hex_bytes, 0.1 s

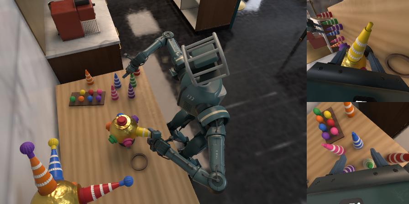R -220 1167 1115, -58 80 11, 21 2 98, 74. L -36 1178 600, -38 62 69, -7 72 -69, 66. Base. Camera 1334, -1 81 59, 100 1 0

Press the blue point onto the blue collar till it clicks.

7FE7FE83D7FD8217F35407FE80F79B7A480F6D0660800800800
